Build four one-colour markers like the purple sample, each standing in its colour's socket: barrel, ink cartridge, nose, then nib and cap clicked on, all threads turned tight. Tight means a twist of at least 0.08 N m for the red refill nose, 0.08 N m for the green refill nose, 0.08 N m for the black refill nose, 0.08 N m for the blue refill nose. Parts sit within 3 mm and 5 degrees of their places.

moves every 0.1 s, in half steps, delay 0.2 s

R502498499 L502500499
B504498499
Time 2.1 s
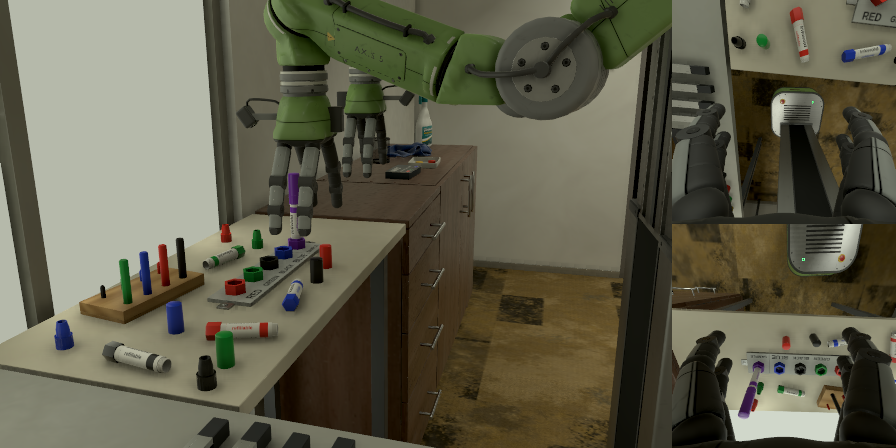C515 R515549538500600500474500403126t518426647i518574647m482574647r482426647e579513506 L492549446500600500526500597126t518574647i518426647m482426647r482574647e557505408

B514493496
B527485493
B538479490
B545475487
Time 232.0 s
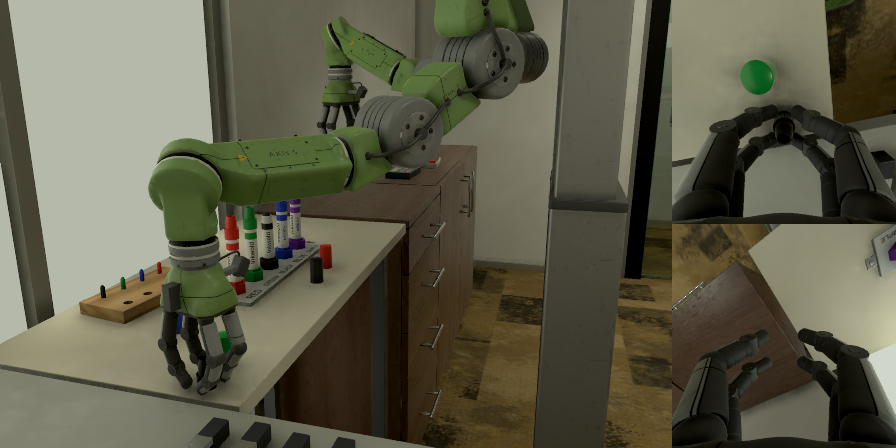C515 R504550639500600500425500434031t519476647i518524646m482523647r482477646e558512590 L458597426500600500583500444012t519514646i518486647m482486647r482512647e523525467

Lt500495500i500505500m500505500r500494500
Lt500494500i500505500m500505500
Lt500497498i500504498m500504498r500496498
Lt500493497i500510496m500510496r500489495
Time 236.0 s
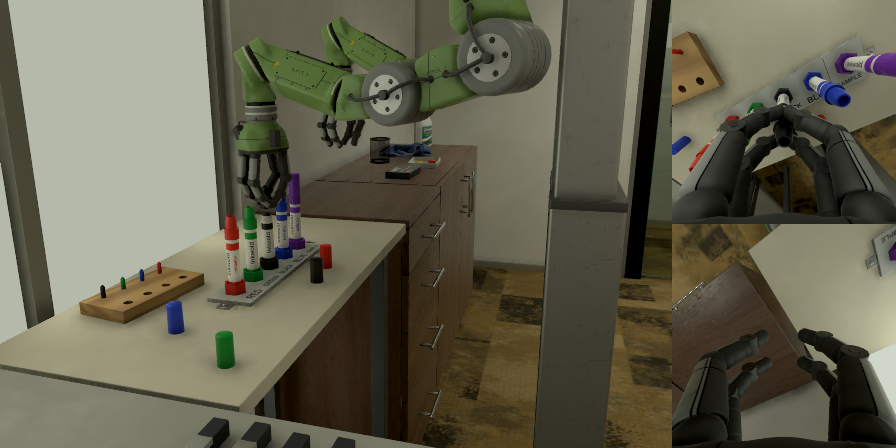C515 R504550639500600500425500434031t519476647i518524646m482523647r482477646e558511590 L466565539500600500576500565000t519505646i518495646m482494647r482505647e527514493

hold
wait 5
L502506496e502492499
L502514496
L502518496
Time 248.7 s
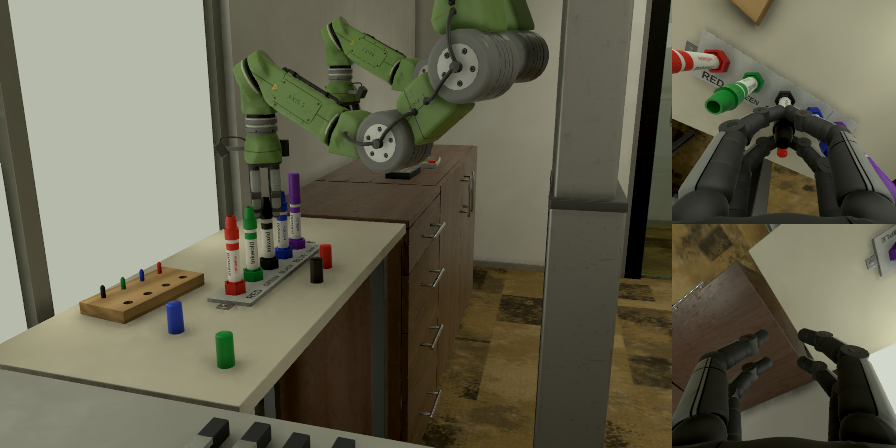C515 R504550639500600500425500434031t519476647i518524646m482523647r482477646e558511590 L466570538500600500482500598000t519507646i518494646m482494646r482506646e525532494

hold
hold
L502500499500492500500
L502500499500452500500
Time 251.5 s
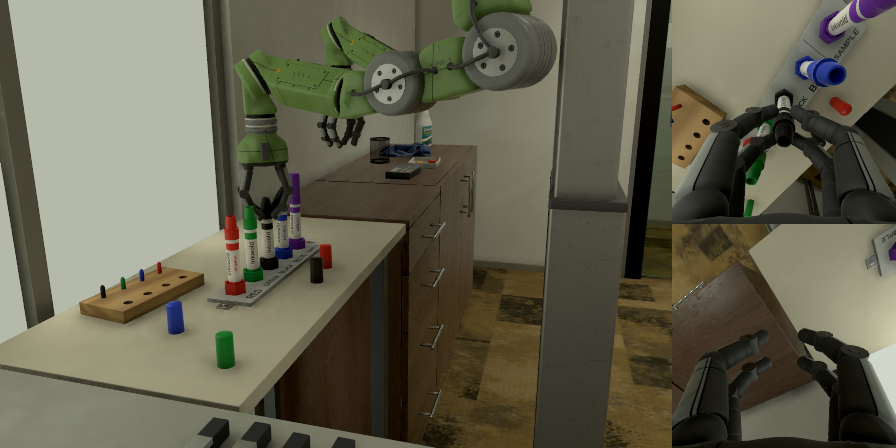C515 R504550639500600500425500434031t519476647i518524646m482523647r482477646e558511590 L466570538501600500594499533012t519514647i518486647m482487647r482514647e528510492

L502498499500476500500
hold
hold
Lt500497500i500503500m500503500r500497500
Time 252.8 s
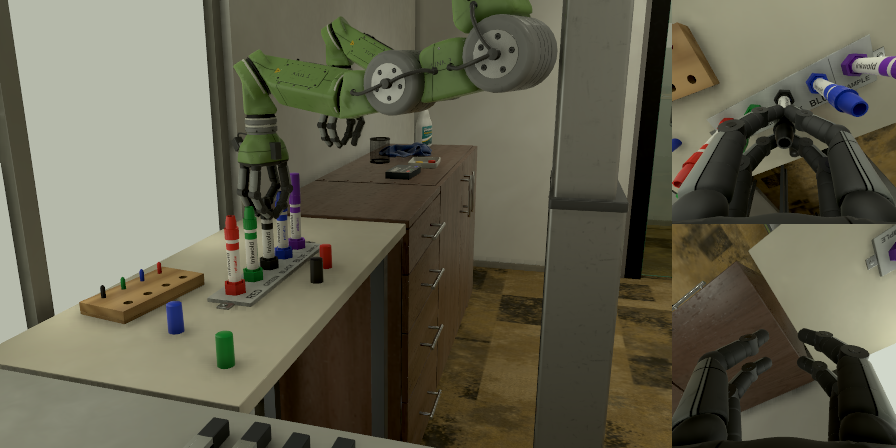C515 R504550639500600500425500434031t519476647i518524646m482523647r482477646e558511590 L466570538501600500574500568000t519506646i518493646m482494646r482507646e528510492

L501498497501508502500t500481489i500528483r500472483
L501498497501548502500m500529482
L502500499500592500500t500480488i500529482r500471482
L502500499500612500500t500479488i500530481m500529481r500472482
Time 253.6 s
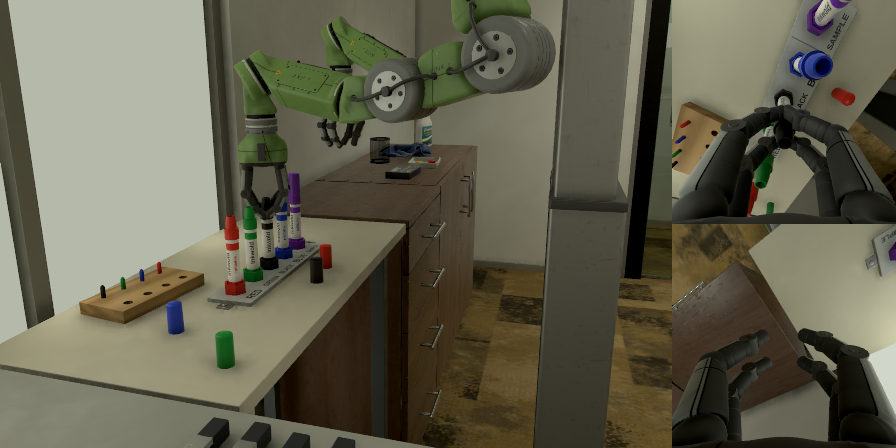C515 R504550639500600500425500434031t519476647i518524646m482523647r482477646e558511590 L466570538500600500600500494000t519504645i518496645m482497646r482505645e528513492

L502500496500616500500
L502498499500616500500
L502498499500616500500r500471481
L501500497500616500500
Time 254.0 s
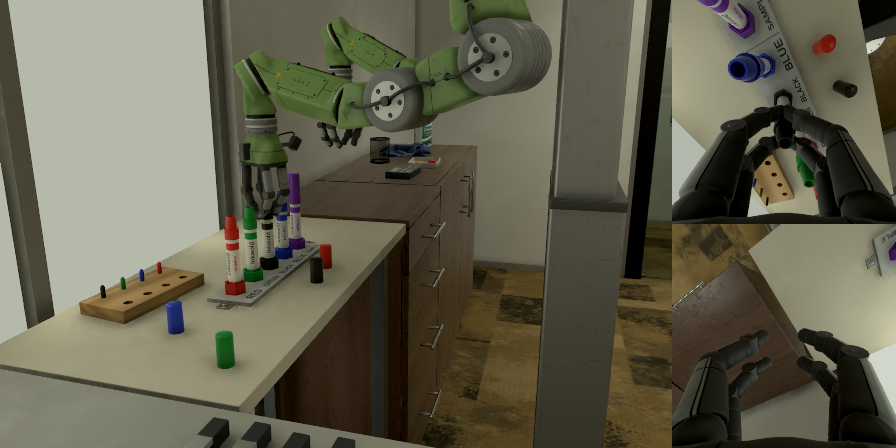C515 R504550639500600500425500434031t519476647i518524646m482523647r482477646e558511590 L466570538500600500559500419000t519504646i518496646m482497646r482505645e528517492

L501500497500616500500
L502498499500614500500
L502500499500616500500
L502500499500616500500
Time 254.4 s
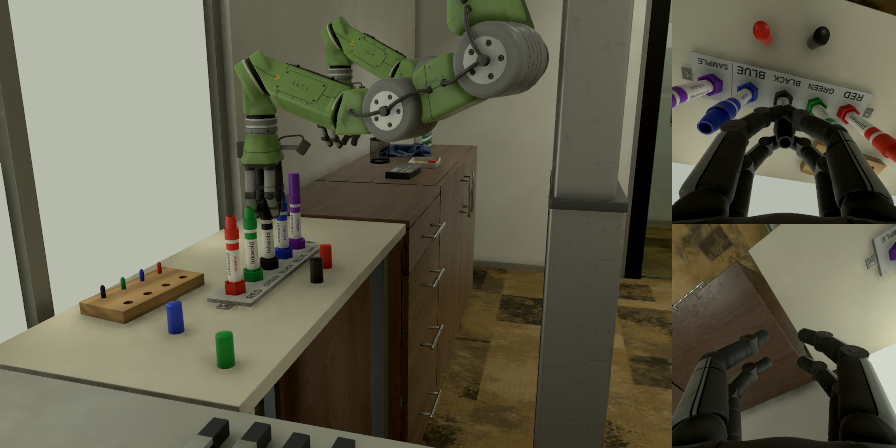C515 R504550639500600500425500434031t519476647i518524646m482523647r482477646e558511590 L466570538500600500475500403000t519504646i518495646m482497646r482505646e527520493

L502498499500616500500
L501498497500616500500
L501500497500616500500
L501500497500614500500
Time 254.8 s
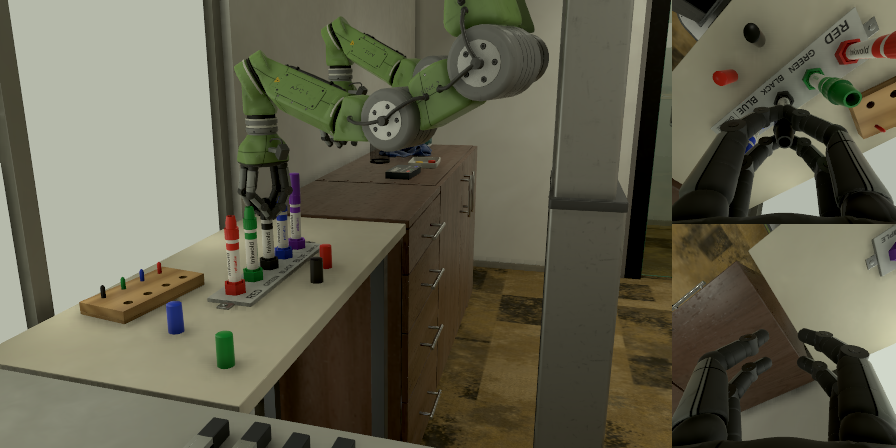C515 R504550639500600500425500434031t519476647i518524646m482523647r482477646e558511590 L466570538500600500410500457000t519503645i518495646m482497646r482505646e527524493

L503498498500614500500t499480488
L503500498500616500500
L502500499500616500500
L502498499502616499500
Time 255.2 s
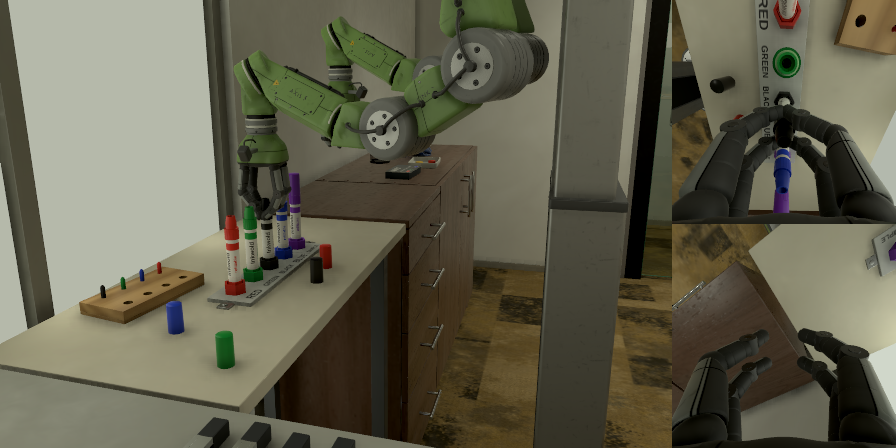C515 R504550639500600500425500434031t519476647i518524646m482523647r482477646e558511590 L466570538500600500409500542000t519504646i518494646m482497646r482506646e526528493

L501500497502606499500
L501500497500566500500
L502498499500524500500
L502498499
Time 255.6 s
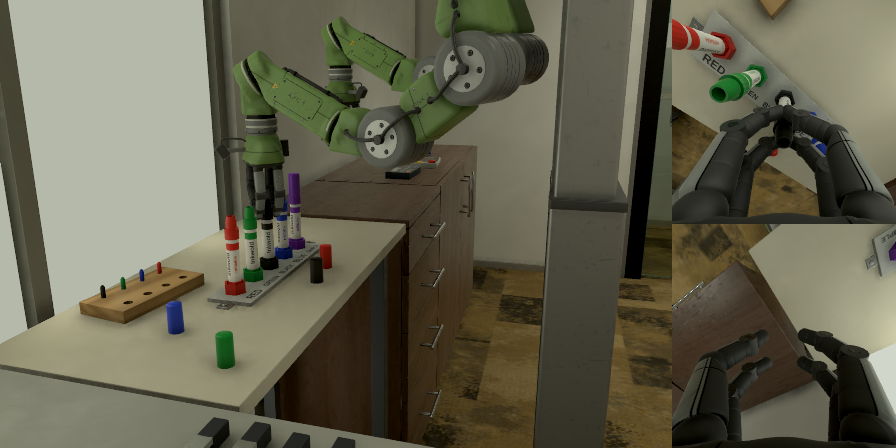C515 R504550639500600500425500434031t519476647i518524646m482523647r482477646e558511590 L466570538500600500473500596000t519504646i518494646m482498646r482505645e525531494

hold
Lr500470481
Lt499487492i500522487m500520487r500478487
Lt499500498i500506496m500504496r500494496
Lt499509501i500493500m500491500r500507500
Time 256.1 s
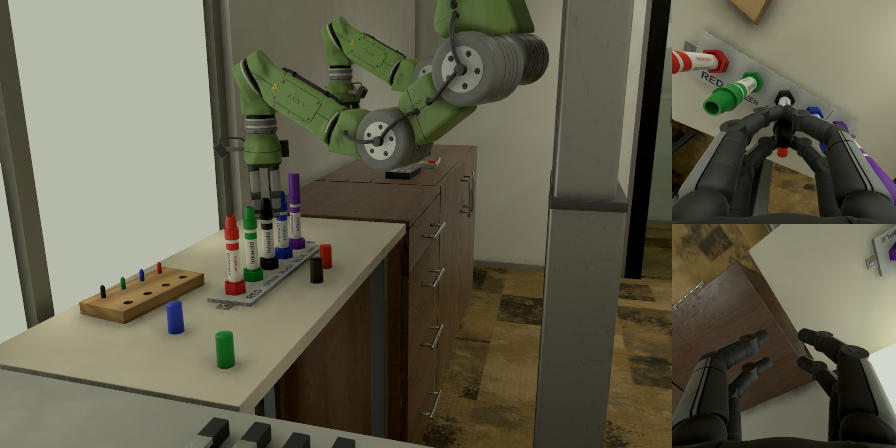C515 R504550639500600500425500434031t519476647i518524646m482523647r482477646e558511590 L466570538501600500483500599000t519504646i518494646m482497646r482506646e525531494

Lt500509501i500492501m500490501r500508501
Lm500492501
Lt500504501r500504501
Li500498500r500503500
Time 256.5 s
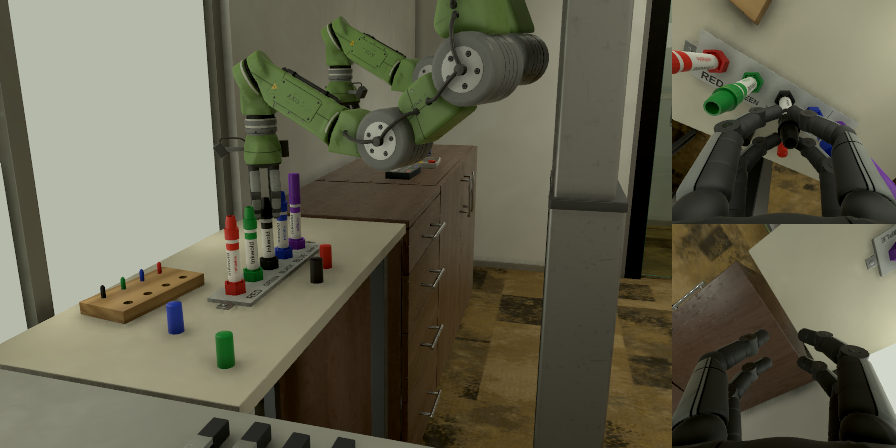C515 R504550639500600500425500434031t519476647i518524646m482523647r482477646e558511590 L466570538501600500483500599007t519512646i518489646m482489646r482512646e525531494

L502500499500492500500t500502500r500502500
L502500499500452500500e500502500
L502500499500410500500
L501498497500392500500t500499500r500500501
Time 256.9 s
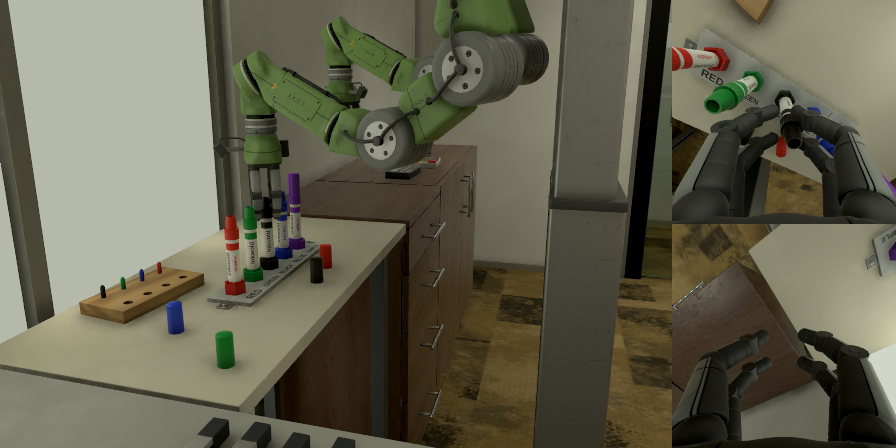C515 R504550639500600500425500434031t519476647i518524646m482523647r482477646e558511590 L466570538501600500476500597013t519515647i518486647m482486646r482515646e525531494

L502498496498388501500r500499500
L502498496498388501500
L502500499500388500500
L502500499500388500500
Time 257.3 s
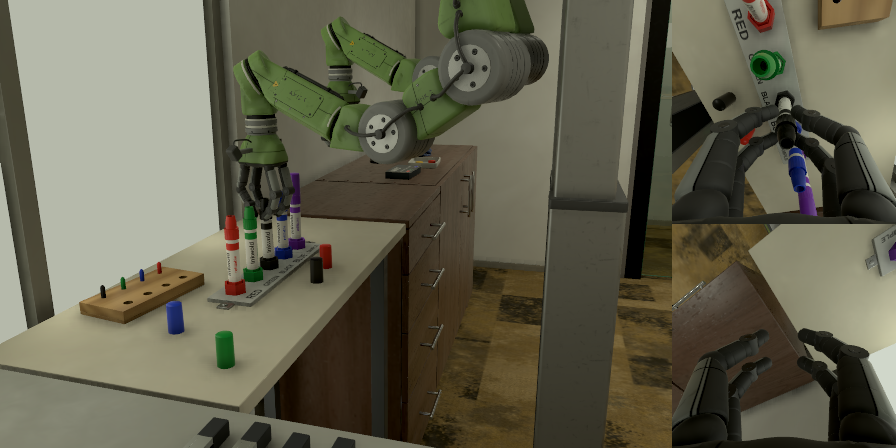C515 R504550639500600500425500434031t519476647i518524646m482523647r482477646e558512590 L466570538500600500413500549012t519514646i518486647m482486646r482515647e526529494

L502498499500388500500e502486499
L502498499500388500500
L501500497500388500500
L501500497500390500500
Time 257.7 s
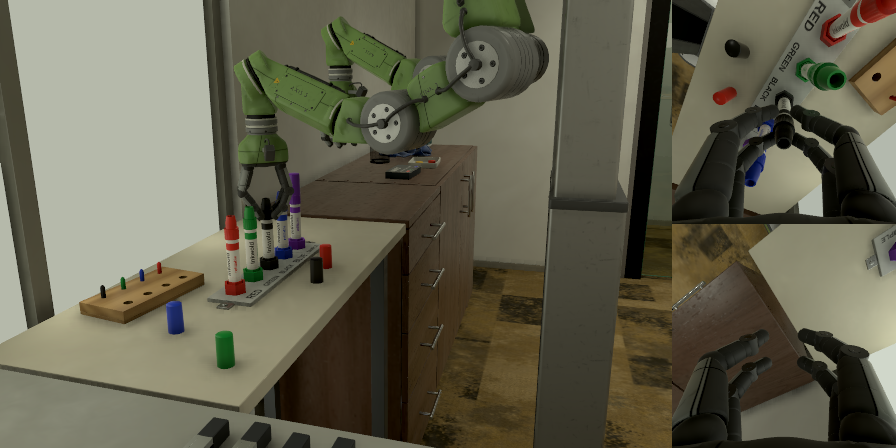C515 R504550639500600500425500434031t519476647i518524646m482523647r482477646e558511590 L466570538500600500406500466012t519514646i518486647m482486646r482514647e526525493

L501498497500388500500
L502498499500388500500
L502498499500388500500e502486499
L502500499500388500500
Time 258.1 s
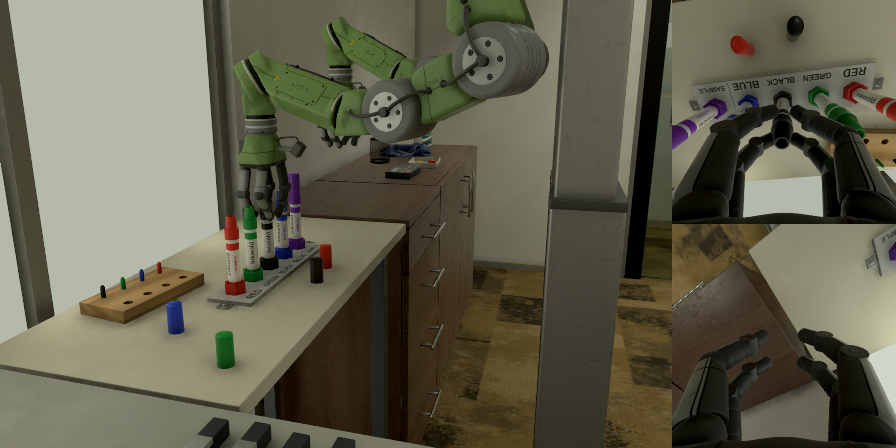C515 R504550639500600500425500434031t519476647i518524646m482523647r482477646e558511590 L466570538500600500464500407012t519514646i518486647m482486646r482514647e527520493

L502500499500388500500
L502498499500388500500
L501498497500388500500
L501498497500388500500
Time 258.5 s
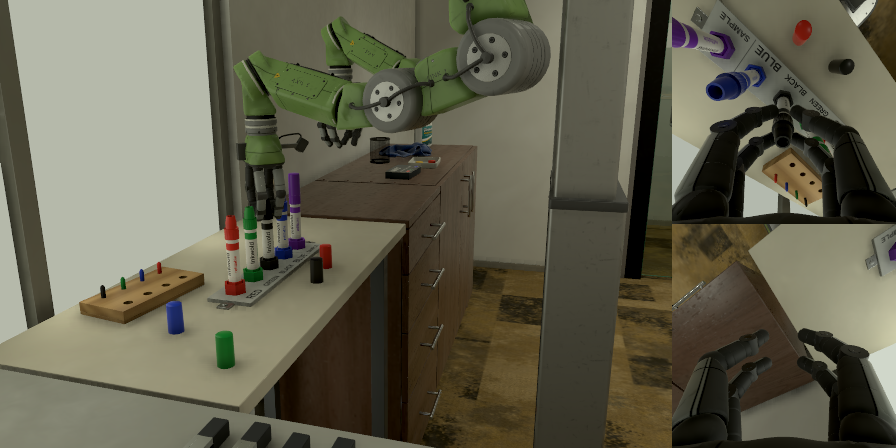C515 R504550639500600500425500434031t519476647i518524646m482523647r482477646e558511590 L466571538501600500547500411012t519514646i518486647m482486646r482514647e528516492

L503500498500388500500
L503500498500388500500
L502498499498388501500
L501498497498388501500
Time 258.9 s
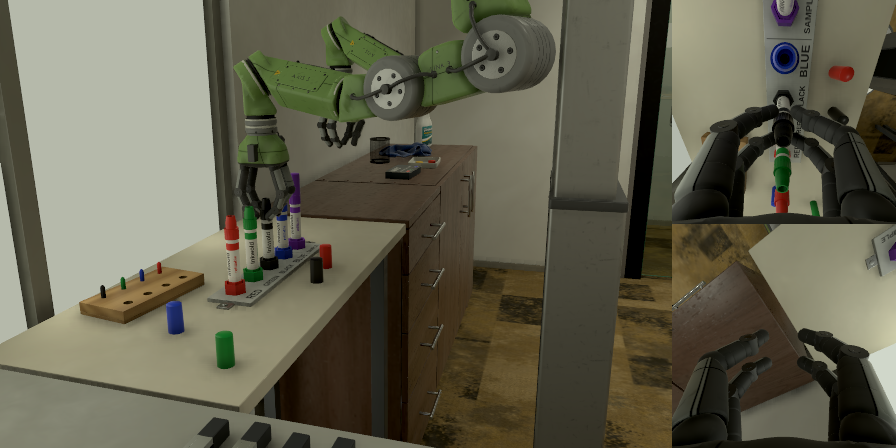C515 R504550639500600500425500434031t519476647i518524646m482523647r482477646e558511590 L466571538501600500597499477012t519514646i518486647m482486646r482514647e528512492

L501498497501388502500
L502500499501388502500
L502500499500396500500
L502498499500436500500
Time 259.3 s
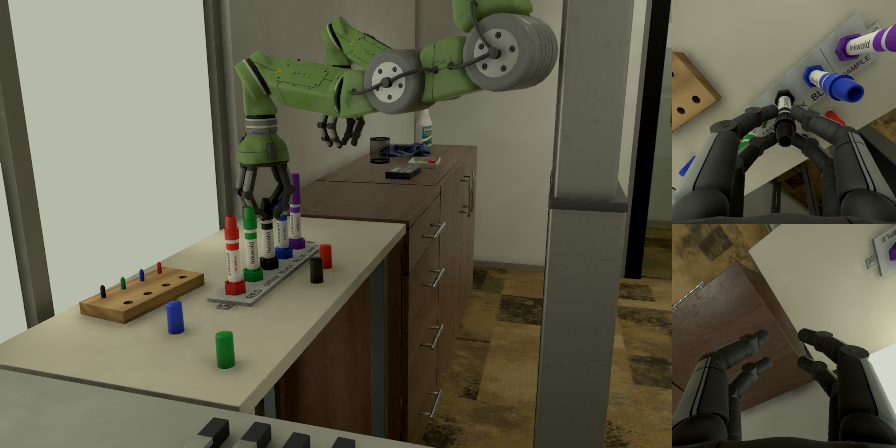C515 R504550639500600500425500434031t519476647i518524646m482523647r482477646e558511590 L466570538500600500581500559012t519514646i518486647m482486646r482514647e528509492

L502498499500478500500
hold
hold
Lt500498500i500503500m500502500r500497500
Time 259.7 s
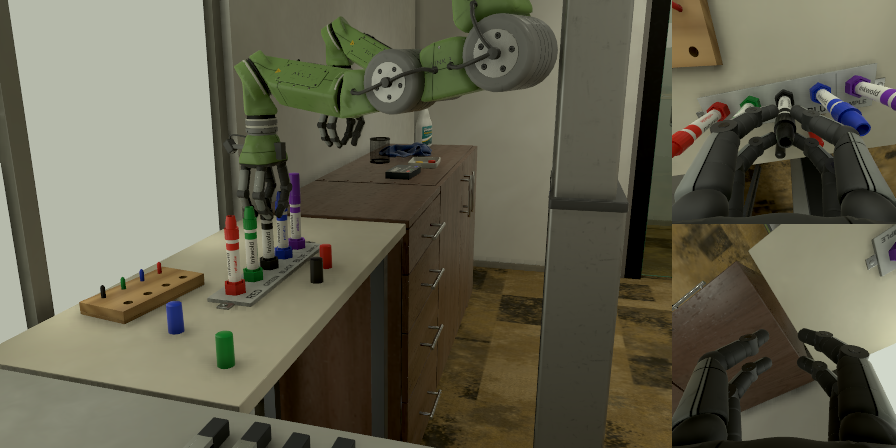C515 R504550639500600500425500434031t519476647i518524646m482523647r482477646e558511590 L466570538500600500552500585012t519514646i518486647m482486646r482514647e528509492

Lt500495500i500505500m500504500r500495500e500508500
Li500505500m500504500
L501498497t500495500i500505500m500505500r500495500
Lt500495500i500505500m500505500r500495500
Lt500495500i500505500m500505500r500495500
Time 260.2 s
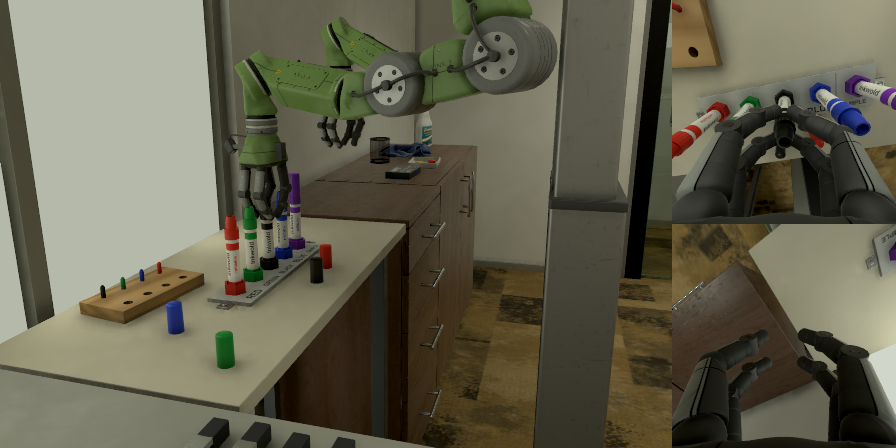C515 R504550639500600500425500434031t519476647i518524646m482523647r482477646e558512590 L466570538500600500553500585003t519510646i518491647m482489646r482510647e528510492

Lt500499500i500502500m500501500r500499500
Lt500491496i500514494m500512495r500487494
Lt500486493i500521489m500519490r500480490
Lt500489494i500517491m500515492r500484492
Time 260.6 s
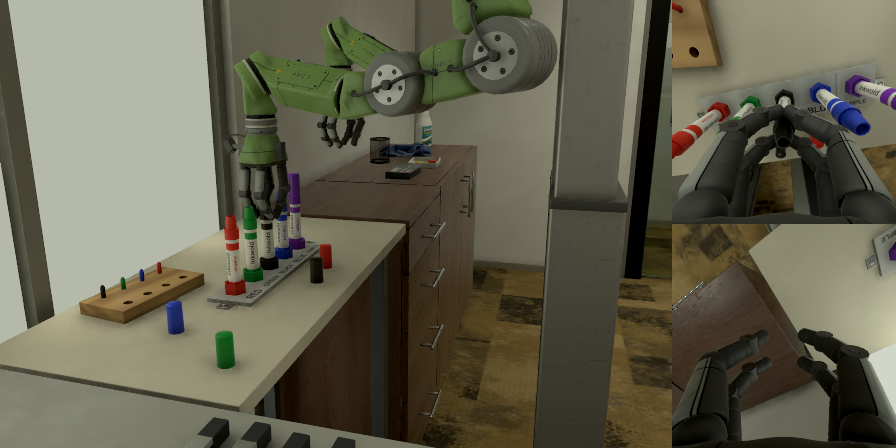C515 R504550639500600500425500434031t519476647i518524646m482523647r482477646e558512590 L466570538500600500552500585000t519507647i518493648m482493647r482507647e528510492

Lt500487494i500519490m500518491r500482491
Lt500485493i500522488m500520489r500479489
L502498499500508500500t500484492i500524486m500522488r500477487
L502498499500548500500t500484491i500525486m500523487
